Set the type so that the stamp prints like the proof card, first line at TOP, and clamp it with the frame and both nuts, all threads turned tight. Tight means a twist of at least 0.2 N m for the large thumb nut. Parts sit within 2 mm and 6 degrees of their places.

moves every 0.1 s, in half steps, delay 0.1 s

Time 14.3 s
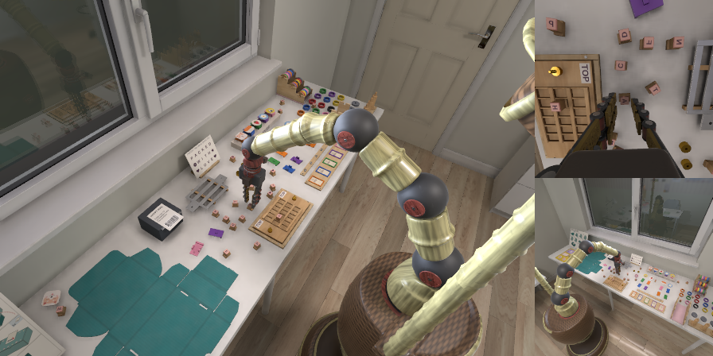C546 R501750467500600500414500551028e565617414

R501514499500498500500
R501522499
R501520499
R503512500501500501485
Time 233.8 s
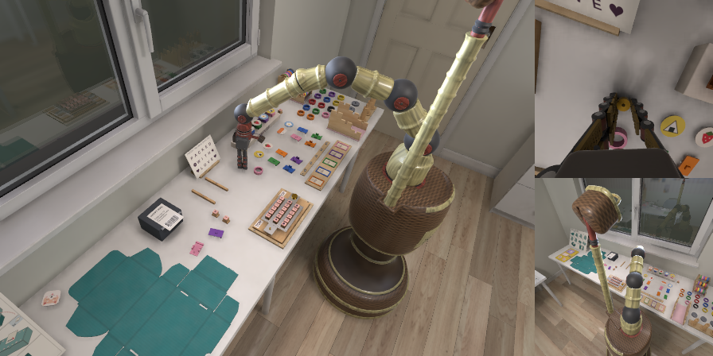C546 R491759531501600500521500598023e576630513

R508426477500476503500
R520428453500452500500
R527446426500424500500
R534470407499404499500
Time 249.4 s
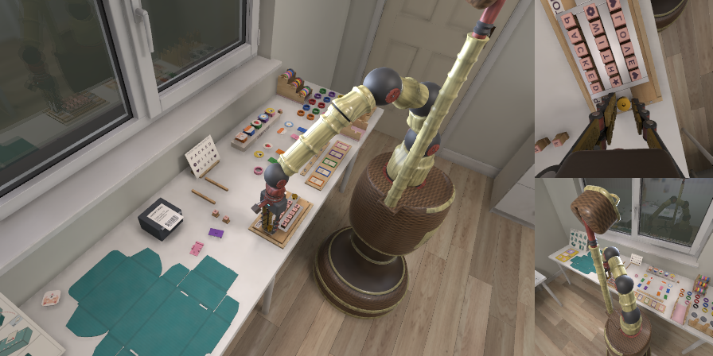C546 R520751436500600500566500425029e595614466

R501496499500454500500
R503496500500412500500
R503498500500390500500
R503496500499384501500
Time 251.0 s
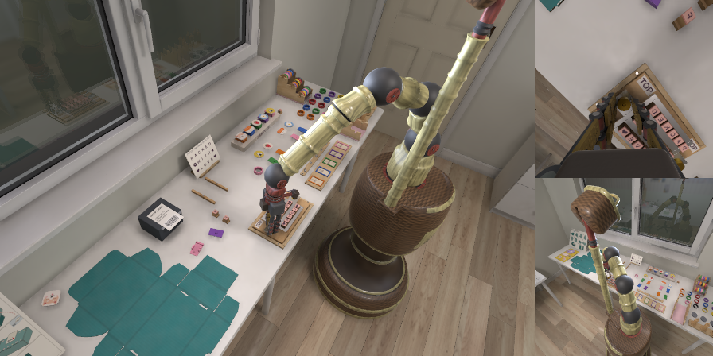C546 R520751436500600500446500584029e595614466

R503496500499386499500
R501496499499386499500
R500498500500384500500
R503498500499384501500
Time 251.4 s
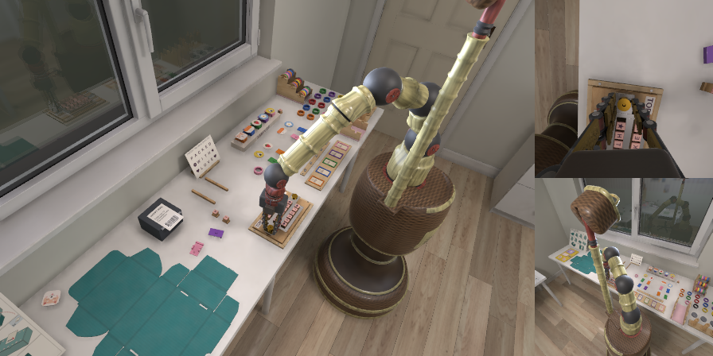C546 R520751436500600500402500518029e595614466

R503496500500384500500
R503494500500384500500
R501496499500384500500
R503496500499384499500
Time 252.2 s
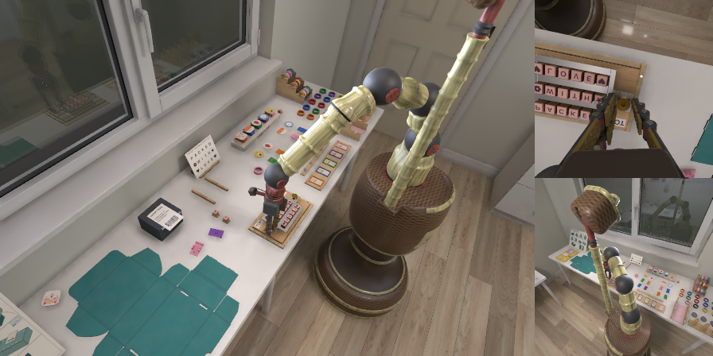C546 R520751436500600500474500403029e595614466

hold
hold
R503496500500500500488
hold
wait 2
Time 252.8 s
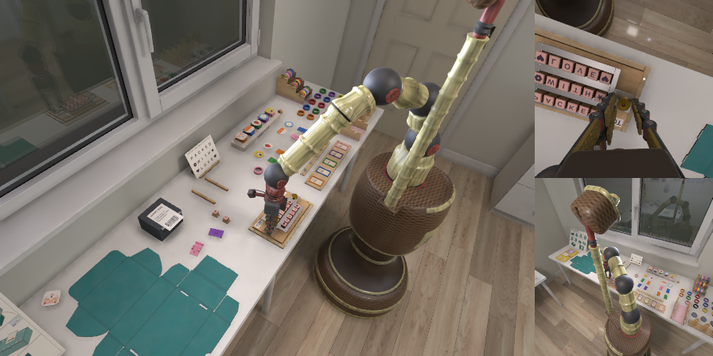C546 R520751436500600500480500402029e595614466

hold
hold
hold
hold
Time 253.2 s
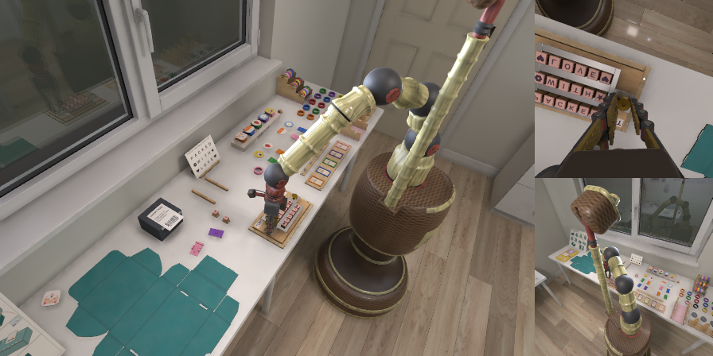C546 R520751436500600500480500402024e595614466

hold
R501496499500500500490
R501496499500508500500
R501496499501546501500
R501496499501588501500
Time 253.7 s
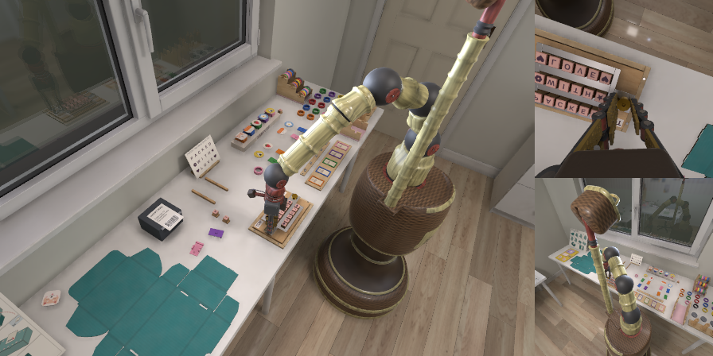C546 R520751436500600500475500403023e595614466

R503496500501610501500
R503496500500616500500
R503496500501616501500
R503496500501616501500
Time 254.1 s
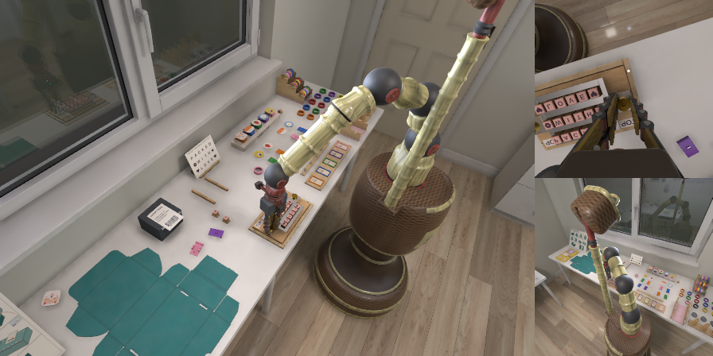C546 R520751436500600500415500448023e595614466

R503496500501616501500
R503496500499616501500
R503496500499616501500
R503496500501616501500
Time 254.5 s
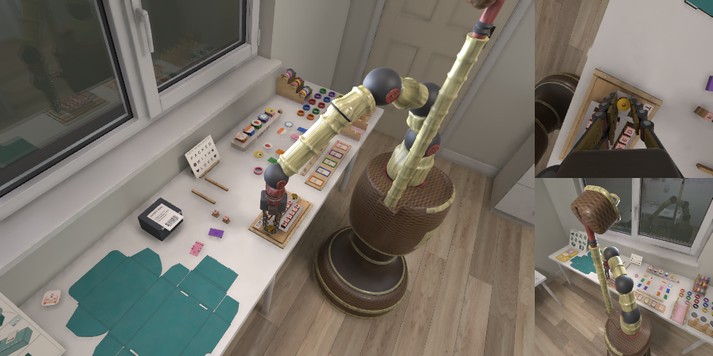C546 R520751436500600500401500517023e595614466

R503496500501616501500
R503496500501616501500
R503496500500616500500
R501496499500616500500
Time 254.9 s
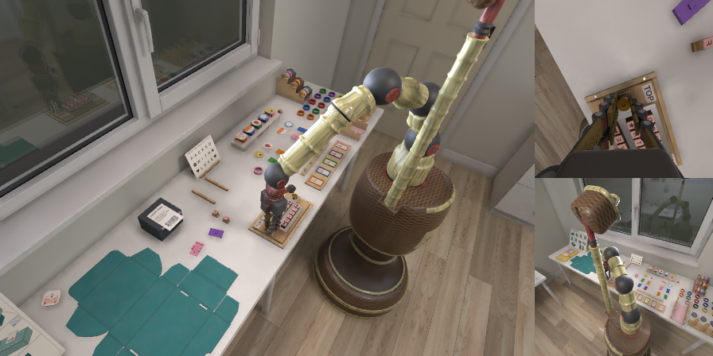C546 R520751436500600500446500584023e595614466

R503496497501616501500
R503496497501616501500
R503496497501616501500
R501496499500616500500
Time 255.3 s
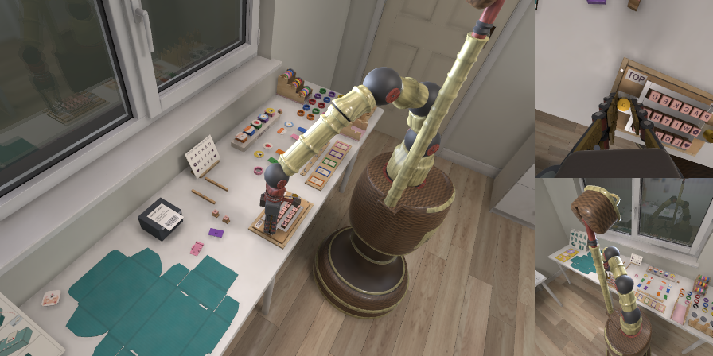C546 R520751436500600500534500594023e595614466

R501496499500616500500
R501496499500616500500
R501496499501616501500
R501496499501616501500
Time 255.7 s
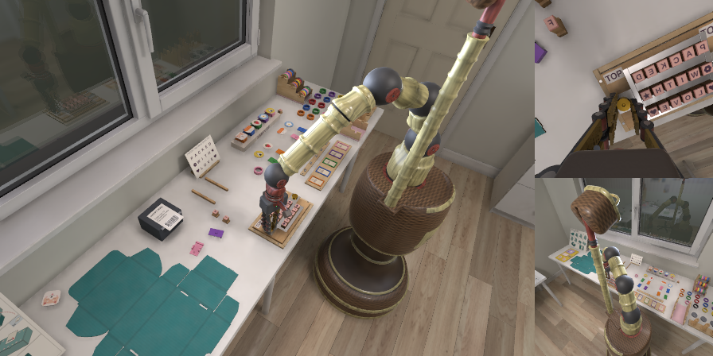C546 R520751436500600500592500539023e595614466

R501496499501616501500
R501496499500616500500
R501496499501616501500
R501496499501608501500
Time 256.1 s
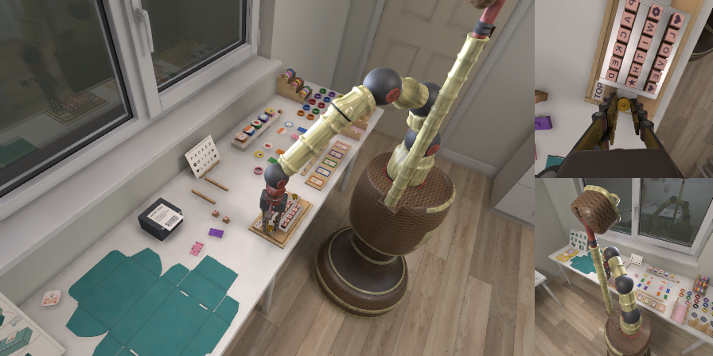C546 R520751436500600500595500468023e595614466

R501496499501570501500
R501496499500530503500
Re499514496
hold
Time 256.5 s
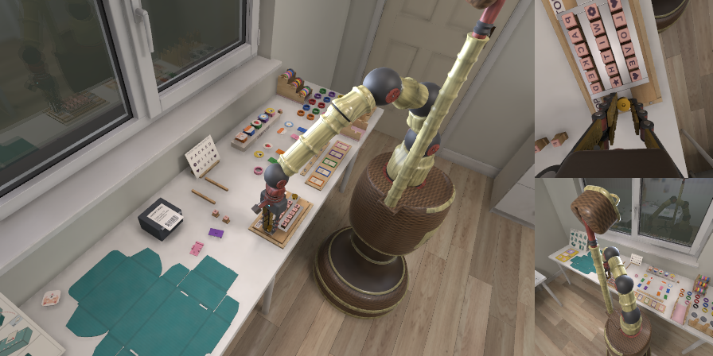C546 R520751436500600500566500425023e595614466

R500496500500498500500
hold
hold
R501496499500500500510
R501496499500500500506
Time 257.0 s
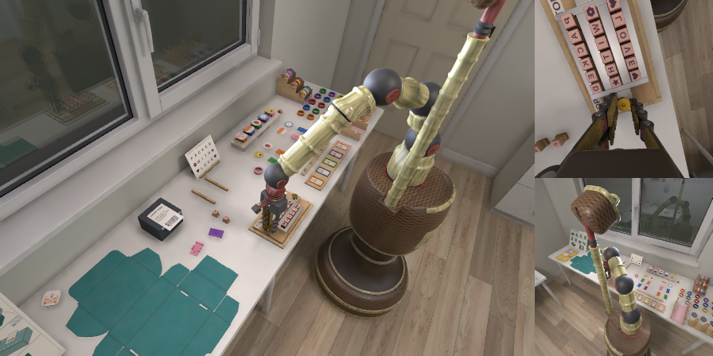C546 R520751436500600500566500425023e595615466

hold
hold
hold
hold
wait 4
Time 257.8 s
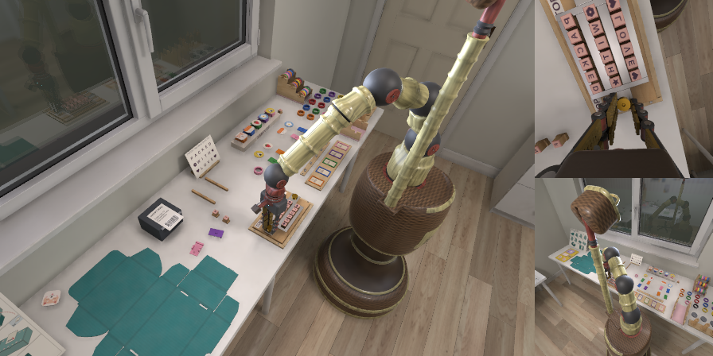C546 R520751436500600500566500425026e595615466

R503498500499492501500
R503496500499454501500
R503496500500414500500
R503496500500392500500
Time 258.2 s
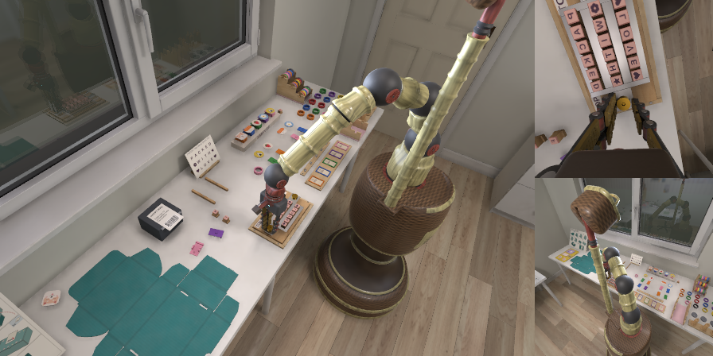C546 R520751436500600500580500440029e595615466

R503498500500388500500
R501496501500386500500
R503496500500386500500
R503496500499386499500
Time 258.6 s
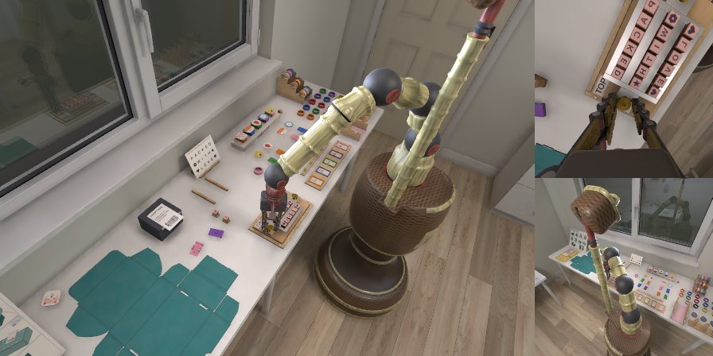C546 R520751436500600500599500516029e595615466

R503496500499386499500
R501496501500388500500
R503496500500388500500
R503498500500386500500
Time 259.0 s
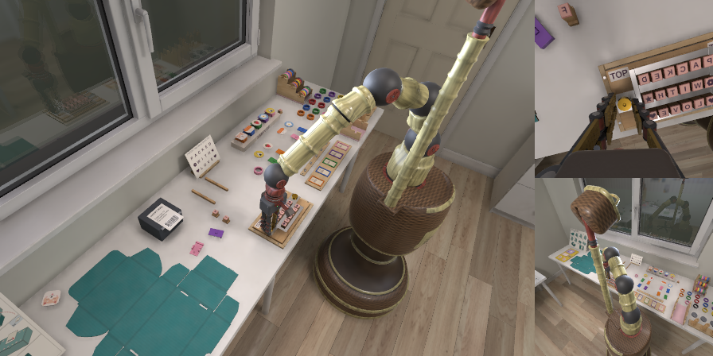C546 R520751436500600500565500576029e595615466

R503496500499386499500
R503496500499388499500
R503496500500388500500
R503498500500386500500
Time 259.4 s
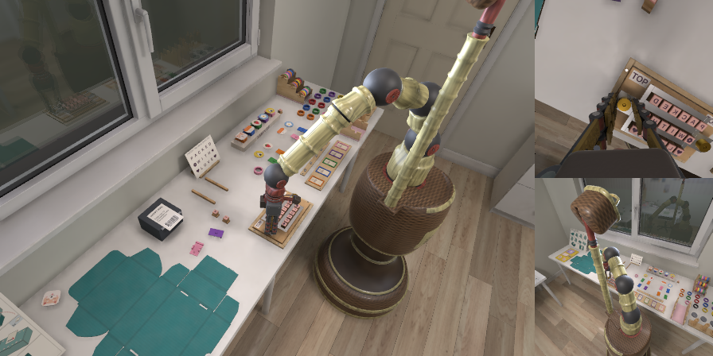C546 R520751436500600500491500600029e595615466

R503498500500386500500
R503496500499388499500
R503496500499388499500
R503496500499386501500
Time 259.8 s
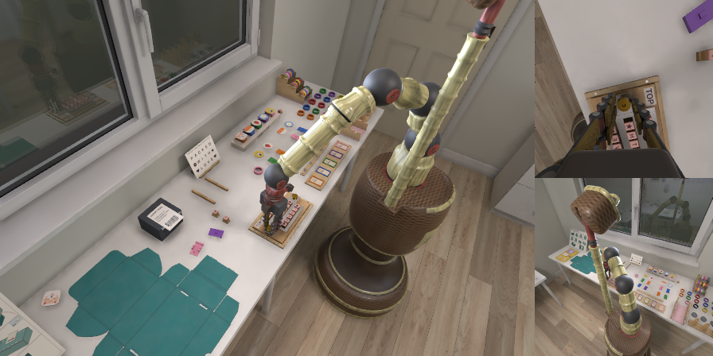C546 R520751436500600500422500562029e595615466

R503496500499386501500
R503496500500386500500
R500496500500388500500
R501496499500388500500
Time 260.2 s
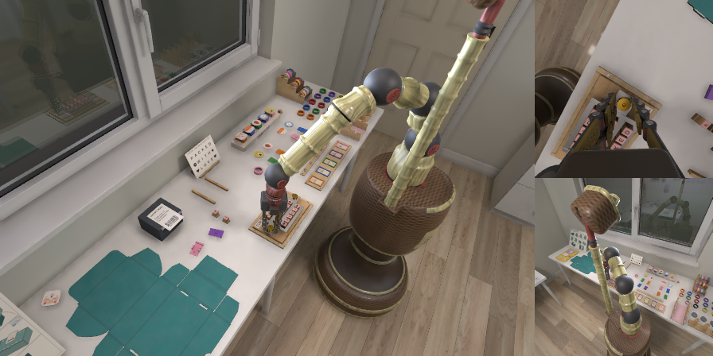C546 R520751436500600500403500477029e595614466

R503496500500386500500
R503496500500386500500
R503496500499394499500
R503496500499432499500
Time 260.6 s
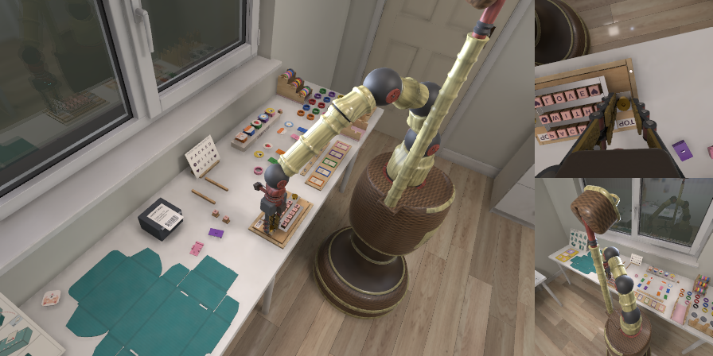C546 R520751436500600500449500414029e595614466

R503496500500472500500
hold
hold
R503498500500502500488
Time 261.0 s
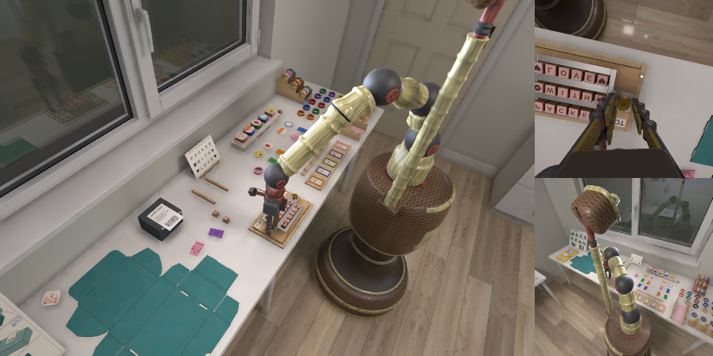C546 R520751436500600500468500405029e595614466

hold
hold
hold
hold
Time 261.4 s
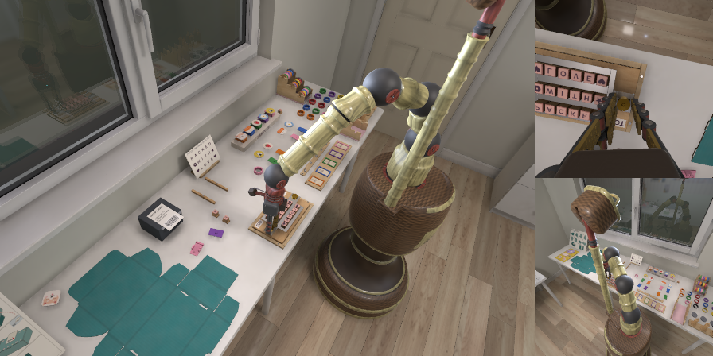C546 R520751436500600500468500405025e595615466

hold
hold
R503496500499500501490
R503496500500506500500
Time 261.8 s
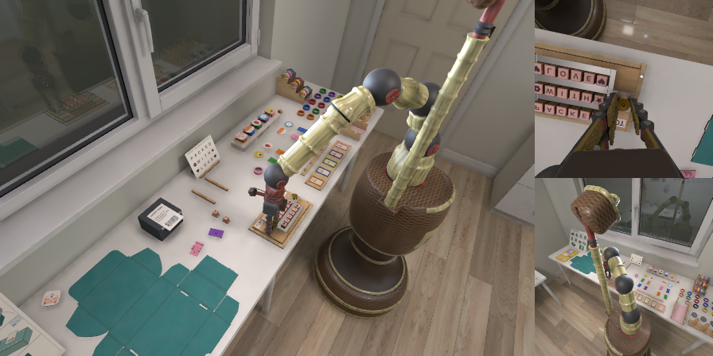C546 R520751436500600500468500405024e595614466

R503496500500544500500
R503496500500586500500
R503496500501608501500
R503496500501612501500
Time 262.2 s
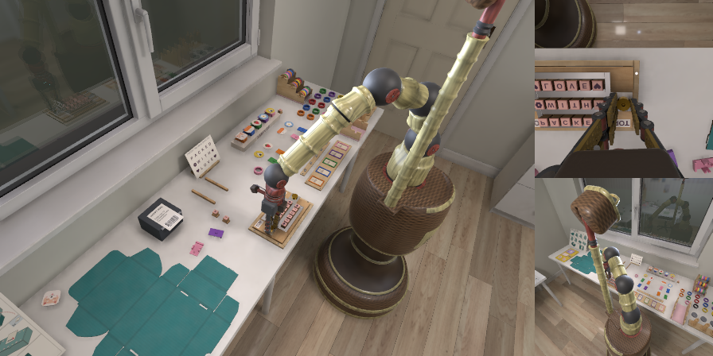C546 R520751436500600500441500419023e595614466

R503496500501614501500
R503496500500614500500
R503496500500614500500
R503496500500614500500
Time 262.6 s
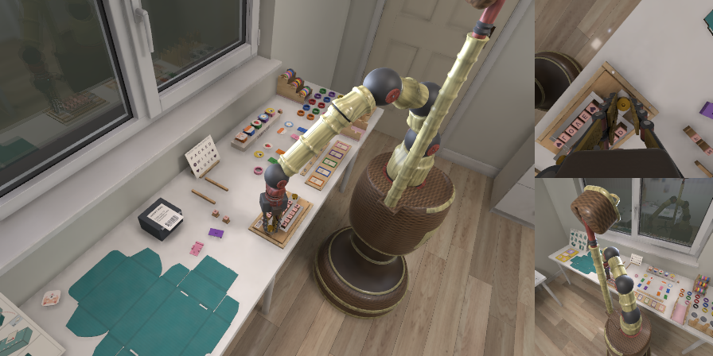C546 R520751436500600500400500496023e595614466

R501496499501614501500
R501496499501612501500
R501496499501612501500
R501496499500614500500
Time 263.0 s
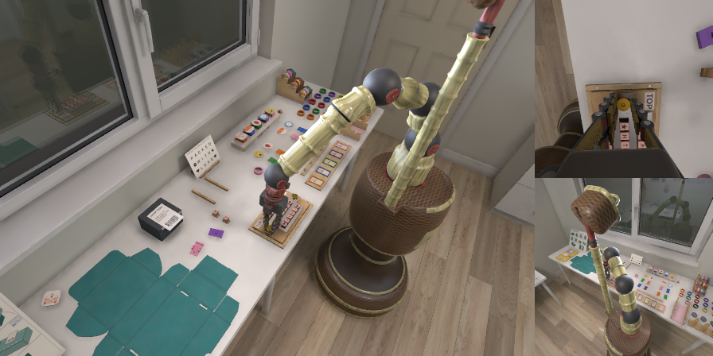C546 R520751436500600500421500562023e595615466

R501496499501614501500
R501496499501614501500
R501496499500612503500
R501496499500612503500
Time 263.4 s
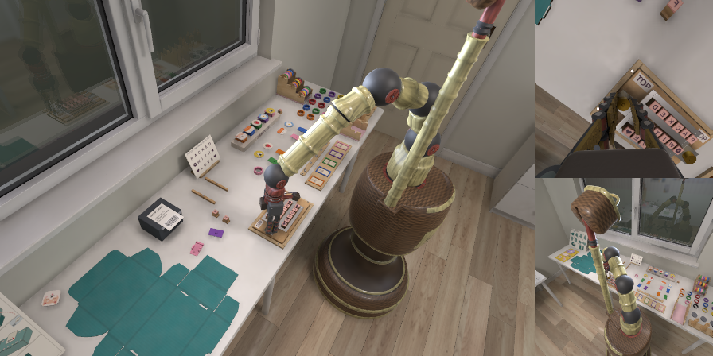C546 R520752436501600500500500600023e595615466

R500496497501614501500
R500496497501614501500
R500496497501614501500
R500494497501614501500
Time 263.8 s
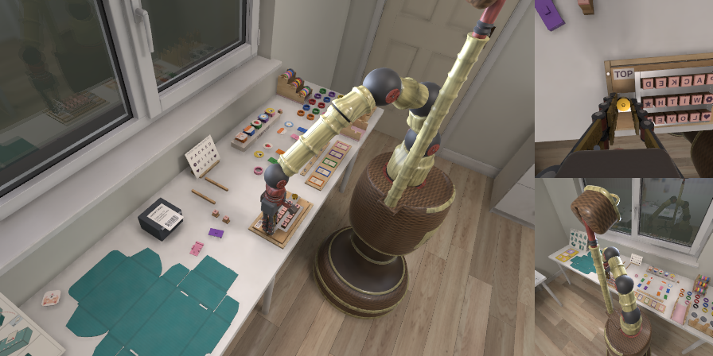C546 R520752436500600500565500576023e595615466

R499494499501614501500
R499494499500612503500
R500494500500612503500
R500496500500614503500
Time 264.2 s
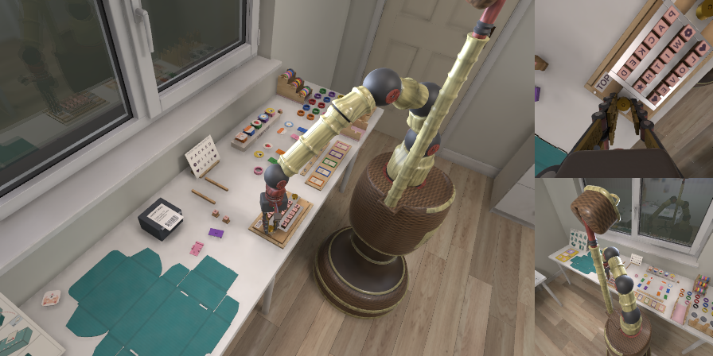C546 R520752436501600500600499507023e595615466

R500494500501614501500
R500494500501606501500
R500494500501568501500
R500494500501528501500
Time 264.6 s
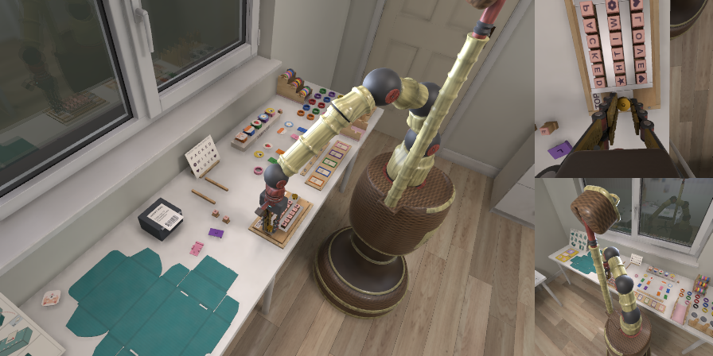C546 R520752436501600500570499429023e595615466

hold
hold
R501494499500500503510
R501494499500500503506
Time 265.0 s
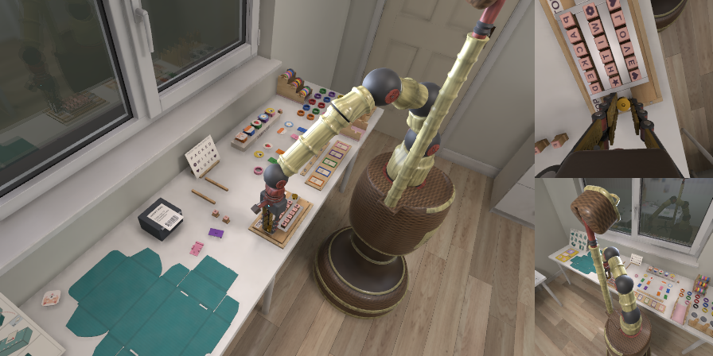C546 R520752436500600500566499425023e595615466

hold
hold
hold
hold
